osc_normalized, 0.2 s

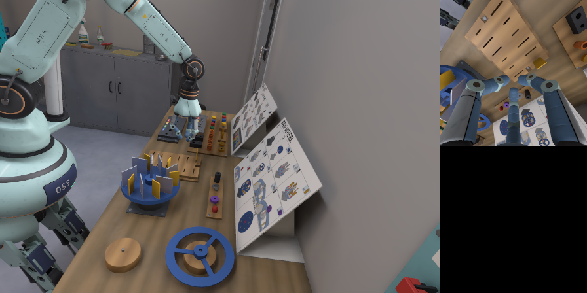R 435 193 156, -1 -1 -100, 92 40 -1, 18, tips 0 -17 147, 15 9 146, -14 9 147. Base. Camera 607 -606 569, -4 88 -47, 98 12 14

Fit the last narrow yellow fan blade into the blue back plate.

[0.146, 0.226, -0.132, 0.003, 0.000, -0.262, 0.74, 0.000, 0.000, 0.000, 0.000, 0.000, 0.000, 0.000, 0.000, 0.000, 0.000, 0.000, 0.000]
